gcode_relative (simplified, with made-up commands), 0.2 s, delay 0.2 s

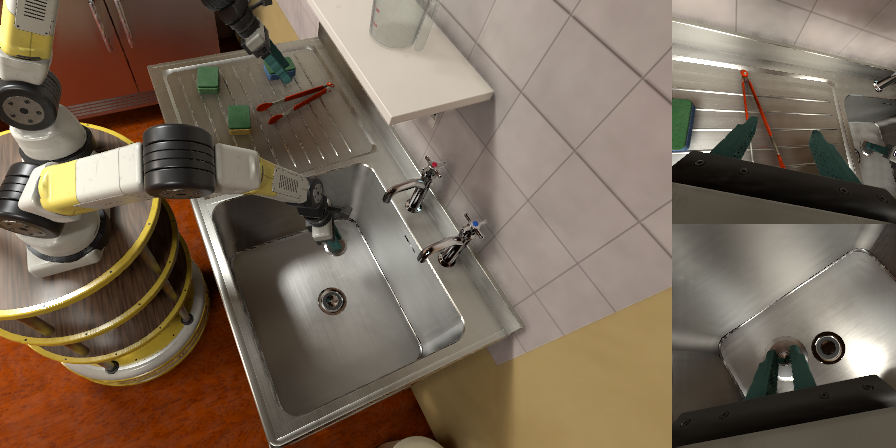R 708 -308 198, 38 -14 -91, -35 -94 0, 19. L 709 150 428, 56 -30 -77, -24 -95 20, 76. Camera 388 -766 1201, 29 44 -85, 92 -38 12

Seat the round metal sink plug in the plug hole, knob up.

T1 G91 G1 X-6.3 Y-17.3 Z-30.5 A0.0 B0.0 C-0.3 S0.0
T2 G91 G1 X7.7 Y2.1 Z-12.6 A2.9 B2.9 C6.8 S76.0
